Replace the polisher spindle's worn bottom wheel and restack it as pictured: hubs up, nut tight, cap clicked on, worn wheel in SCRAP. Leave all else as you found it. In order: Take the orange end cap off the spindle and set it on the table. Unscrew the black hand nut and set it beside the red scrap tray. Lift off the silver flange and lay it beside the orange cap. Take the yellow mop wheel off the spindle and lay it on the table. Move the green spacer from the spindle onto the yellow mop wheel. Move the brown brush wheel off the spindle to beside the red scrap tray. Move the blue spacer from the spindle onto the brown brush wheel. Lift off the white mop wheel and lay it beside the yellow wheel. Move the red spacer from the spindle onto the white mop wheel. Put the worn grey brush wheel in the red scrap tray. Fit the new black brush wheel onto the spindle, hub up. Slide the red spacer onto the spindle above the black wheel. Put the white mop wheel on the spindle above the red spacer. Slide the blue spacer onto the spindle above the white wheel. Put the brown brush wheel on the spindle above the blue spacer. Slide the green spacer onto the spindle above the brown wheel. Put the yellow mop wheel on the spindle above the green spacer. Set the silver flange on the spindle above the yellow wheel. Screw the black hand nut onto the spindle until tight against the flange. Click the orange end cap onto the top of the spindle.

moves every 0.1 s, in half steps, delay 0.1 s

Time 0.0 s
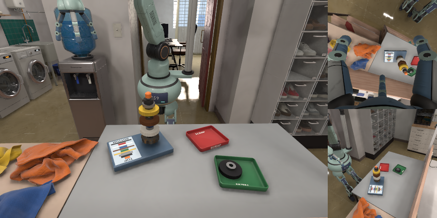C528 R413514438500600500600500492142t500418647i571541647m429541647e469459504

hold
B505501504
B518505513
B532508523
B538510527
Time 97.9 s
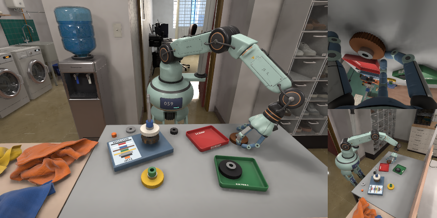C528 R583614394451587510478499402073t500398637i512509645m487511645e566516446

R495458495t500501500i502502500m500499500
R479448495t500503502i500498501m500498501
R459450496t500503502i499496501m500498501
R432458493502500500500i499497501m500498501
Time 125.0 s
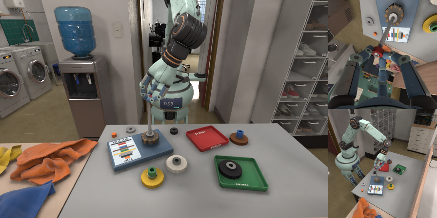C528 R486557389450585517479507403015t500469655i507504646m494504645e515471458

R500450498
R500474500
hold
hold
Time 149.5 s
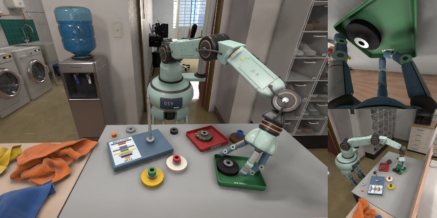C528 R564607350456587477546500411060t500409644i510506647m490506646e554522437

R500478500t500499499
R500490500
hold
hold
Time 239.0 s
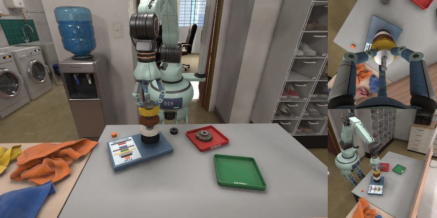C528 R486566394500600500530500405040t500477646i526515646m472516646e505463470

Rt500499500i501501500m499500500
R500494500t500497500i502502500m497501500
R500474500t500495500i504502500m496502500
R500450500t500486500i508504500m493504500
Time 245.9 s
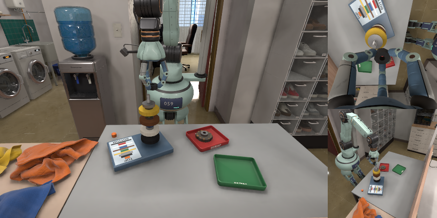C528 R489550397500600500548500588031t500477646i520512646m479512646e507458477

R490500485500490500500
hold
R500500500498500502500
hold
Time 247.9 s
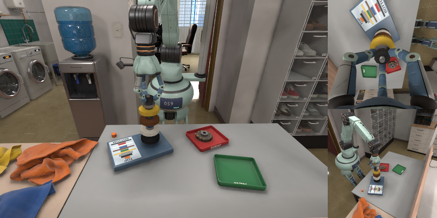C528 R486560393500600500564501577031t500477646i520512646m479512646e505462471

R500502498502610500500
R500502498502612500500
R500500498500614500500
R498500498500612500500
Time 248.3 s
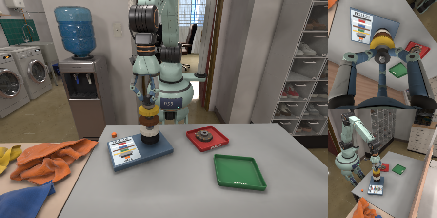C528 R486560393500600500600500496031t500477646i520512646m480512646e505462470

R498500498500612498500
R498500498500612498500
R498500498500614500500i476489487m523485486
R498500498500612500500
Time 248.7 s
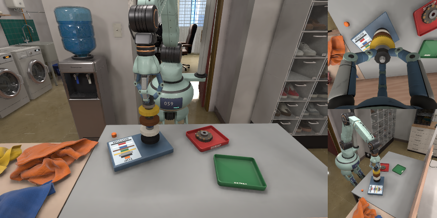C528 R486560393500600500572500431031t500477646i521512646m480512646e505462471

R498500498500610500500
R498500498500610500500
R498500498500610498500
R496500499500612498500
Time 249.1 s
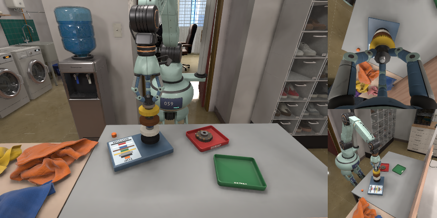C528 R486561393500600500498500400031t500477646i520512646m480512646e505462470

R496500501500614500500
R496500501500612500500
R496500501500610500500
R496500501500612500500
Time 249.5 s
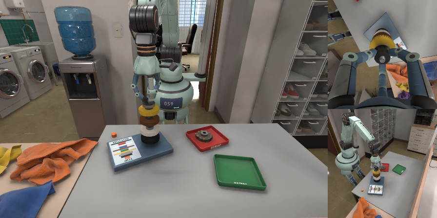C528 R486561393500600500425500434031t500477646i520511646m480512646e505462470

R498500500500612500500
R498500500500612500500i475490487
R498500502500612500500
R498500502500612500500
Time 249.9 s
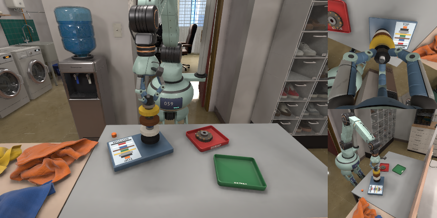C528 R486561393500600500401500511031t500477646i520512646m480512646e505462470

R498498502500610500500
R498498502500612500500
R498498502500610500500
R498498502500610500500
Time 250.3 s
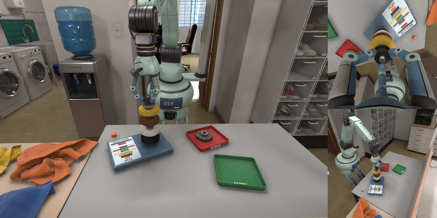C528 R486561393500600500450500587031t500477646i520512646m479512646e505462470

R500498500500602500500
R500498500500566500500
hold
hold
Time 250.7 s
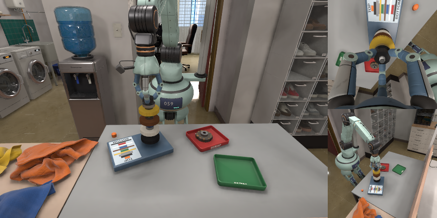C528 R486561393500600500506500600031t500477646i520512646m479512646e505462470

hold
Rt500509497i488494495m512492495
Rt500499500i500499500m501500500
Rt500498500i502501500m498501500
R500500500t500496500i503502500m497502500
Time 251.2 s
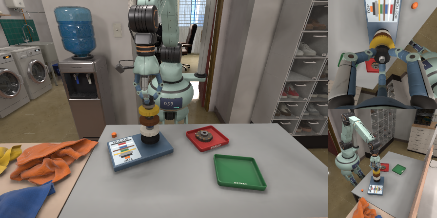C528 R486561393500600500507500600034t500475647i521512647m478512647e505462470

Rt500494500i505503500m495503500
Ri505503500
Ri503502500m498502500
hold
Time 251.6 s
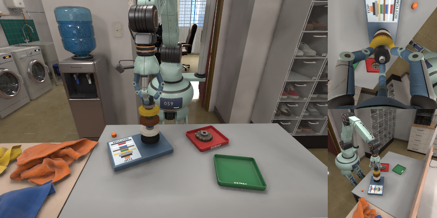C528 R486561393500600500507500600045t500469647i526515646m473515647e505462470

R500500500500492500500i501500500
R502502500500478500500
R502502500500450500500
R500502500500418500500
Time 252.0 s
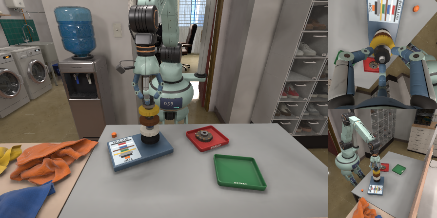C528 R486561393500600500495500600046t500469647i527516647m473516647e505462470

R500500500500398500500
R500500500500392500500
R500500500500388500500
R500500500498388500500
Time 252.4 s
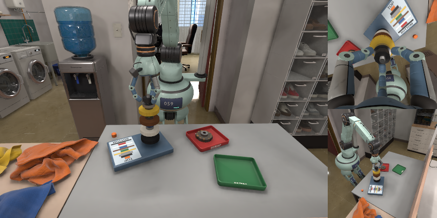C528 R486561393500600500428500569046t500469647i527516647m473516647e505462470

R500500500498388500500
R500500500500388500500
R500500500500388502500
R500500500500390502500
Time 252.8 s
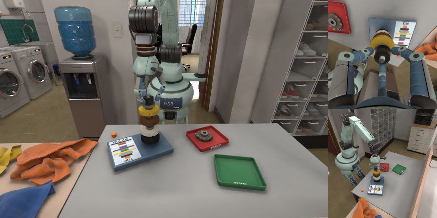C528 R486561393500600500400500493046t500469647i527516647m473516647e505462470

R500500500500390500500
R500500500500390500500
R500500500500390500500
R500500500500390500500
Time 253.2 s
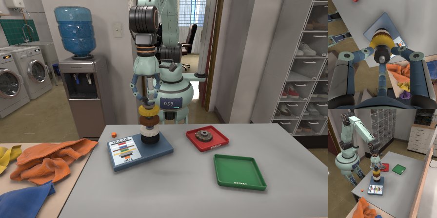C528 R486561393500600500438500421046t500469647i527516647m473516647e505462470

R500500500500390500500
R500500500500388502500
R500500500500390502500
R500500500500390500500
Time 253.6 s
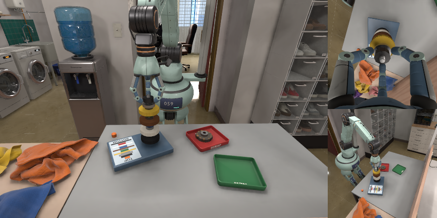C528 R486561393500600500526500403046t500469647i527516647m473516647e505462470

R500500500500388500500
R500500500500390500500
R500500500500388500500
R500500500500388500500
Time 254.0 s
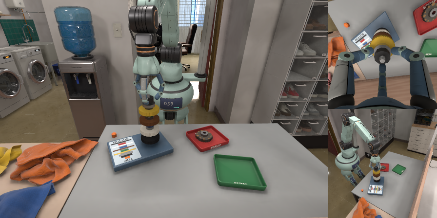C528 R486561393500600500584500445046t500469647i527516647m473516647e505462470

R500500500498388502500
R500500500498390502500
R500500500500390500500
R500500500500390500500
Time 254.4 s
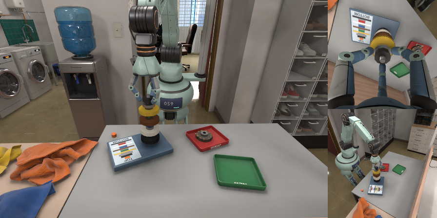C528 R486561393500600500597500525046t500469647i527516647m473516647e505462470

R500500500500388500500
R500500500500388502500
R500500500500414502500
R500500500500458500500
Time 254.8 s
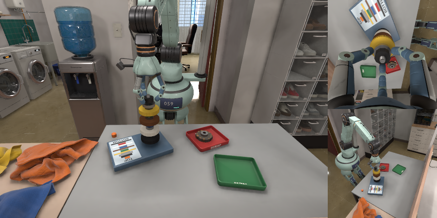C528 R486561393500600500549500587046t500469647i527516647m473516647e505462470

hold
hold
Rt500505500i496498500m504497500
hold
Rt500505500i496498500m504497500
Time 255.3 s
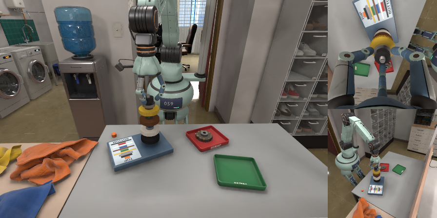C528 R486561393500600500539500592044t500470647i526515647m474515647e505462470

Rt500505500i496497500m504498500
Rt500505500i496497500m501500500
Rt500501500i496497500
Rt500504498i495497498m506496498
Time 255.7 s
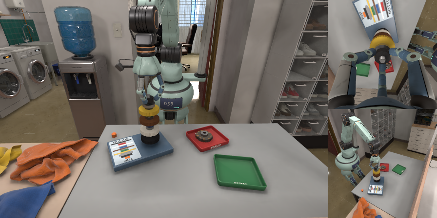C528 R486561393500600500540500592035t500476647i522513647m477514647e505462470

Rt500511495i487492493m516491493
R500500500500502500500t500515494i483490491m519489491
R500500500500516500500
R500500500500534500500
R500500500500566500500
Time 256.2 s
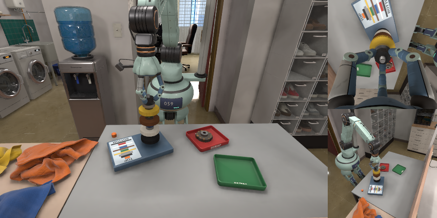C528 R486561393500600500547500588032t500477646i521512646m479513646e505462470

R500500500500596500500
R500498500500608500500t500514494i482491491m518488491
R500498500500612500500t500516493i480489489m520487489
R500498500500610500500t500518491i477488487m522486487
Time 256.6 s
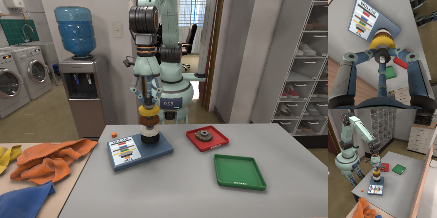C528 R486561393500600500593500537032t500477646i521512646m479513646e505462470

R500498500500612498500t500519491i476487487m523485487
R500498500500610498500
R500498500500610500500
R500498500500610500500
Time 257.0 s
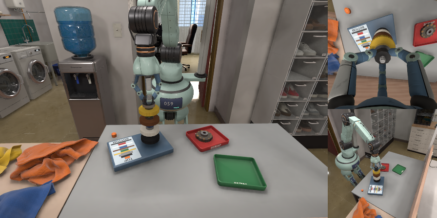C528 R486561393500600500590500456031t500477646i521512646m479512646e505462470

R500498500500612498500
R500498500500610498500
R500498500500612500500
R500498500500610500500
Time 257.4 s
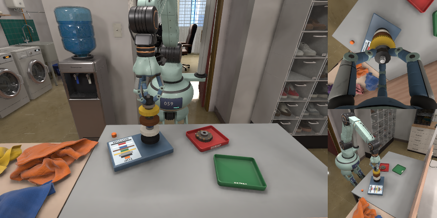C528 R486561393500600500528500404031t500477646i521512646m479512646e505462470

R500498500500610498500
R500498500500610498500
R500498498500610500500
R500498498500612500500
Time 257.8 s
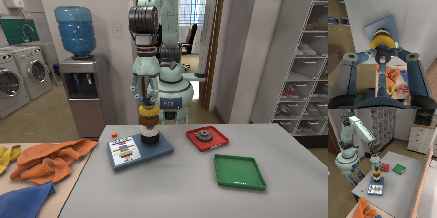C528 R486561393500600500448500415031t500477646i521512646m479512646e505462470

R500498500500610500500
R500498500500612498500
R500496500500612498500
R500496500500612500500
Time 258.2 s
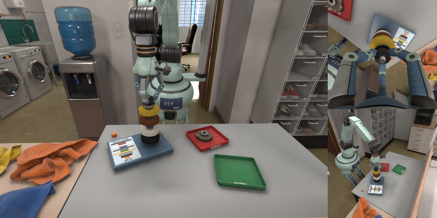C528 R486561393500600500402500481031t500477646i520512646m479512646e505462470

R500498500500610500500
R500496500500610500500
R498496500500612500500
R500496500500612500500
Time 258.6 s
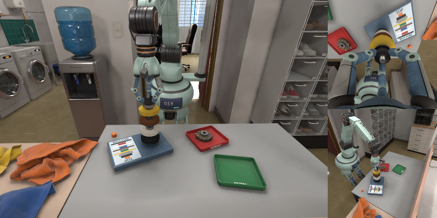C528 R486561393500600500426500568031t500477646i520512646m479512646e505462470

R500496500500610500500
R498496500500610500500
R500496500500602500500
R500496500500564500500
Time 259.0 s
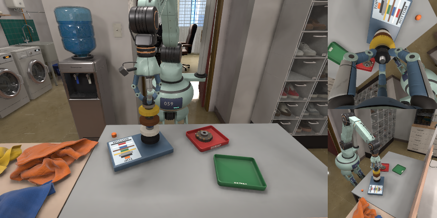C528 R486561393500600500489500599031t500477646i520512646m479512646e505462470

R500496500500524500500
hold
hold
hold
hold
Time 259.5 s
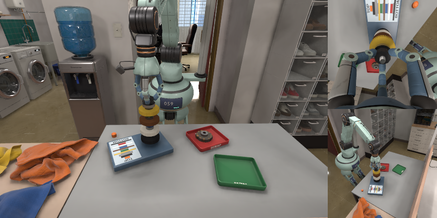C528 R486561393500600500508500600031t500477646i520512646m479512646e505462470

R500494500
R500492500
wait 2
Rt500510496i488493494m512492494
Rt500499500i499500500m501500500
Rt500498500i502501500m498501500
Rt500496500i503502500m497502500
Rt500494499i505503499m495502499
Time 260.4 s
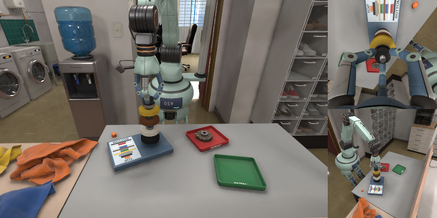C528 R486560393500600500508500600036t500475646i522514647m477514647e505462470

Rt500494500
Ri503501500m498501500
hold
R500502502500492500500
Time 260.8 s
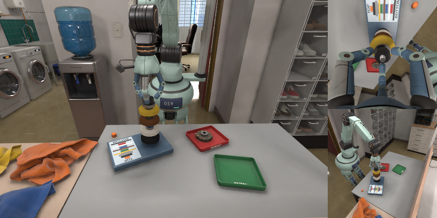C528 R486560393500600500508500600046t500469646i527516646m473515646e505462470

R500504500500476500500
R500502500500450500500
R500502500500418500500
R500500500500398500500
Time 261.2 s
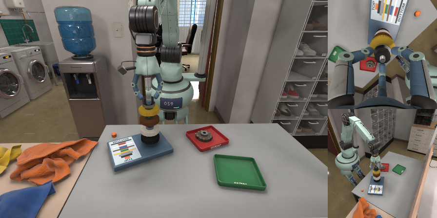C528 R486561393500600500480500598046t500469646i527516647m473515647e505462470

R500500500500392500500
R500500500500388500500
R500500500498388500500
R500500500498390500500
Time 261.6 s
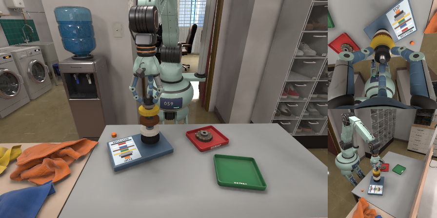C528 R486561393500600500415500552046t500469646i527516647m473515647e505462470

R500500500500390500500
R500500500500390502500
R500500500500388502500
R500500500500390500500
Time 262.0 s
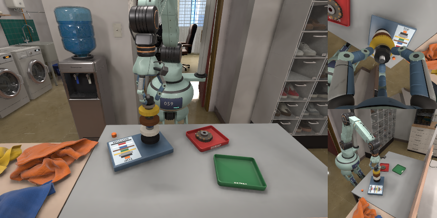C528 R486561393500600500404500472046t500469646i527516647m473515647e505462470

R500500500500392500500
R500500500500390500500
R500500500500388500500
R500500500500390500500
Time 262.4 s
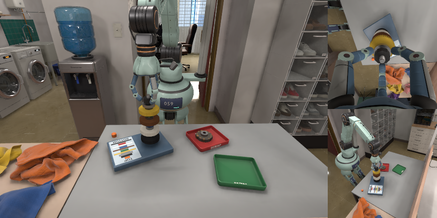C528 R486561393500600500465500406046t500469646i527516647m473515647e505462470

R500500500500390502500
R500500500500390502500
R500500500500390500500
R500500500500388500500
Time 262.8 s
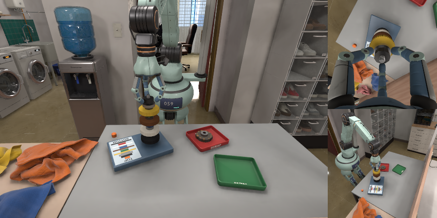C528 R486561393500600500546500411046t500469646i527516647m473515647e505462470

R500500500500390500500
R500500500500390500500
R500500500500390502500
R500500500498388502500
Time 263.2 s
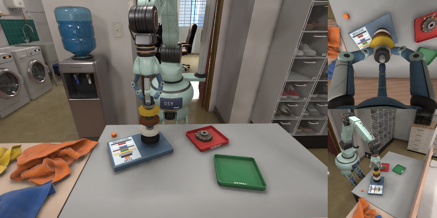C528 R486561393500600500593500464046t500469646i527516647m473515647e505462470

R500500500498388500500
R500498500500390500500
R500500500500390500500
R500500500500390502500
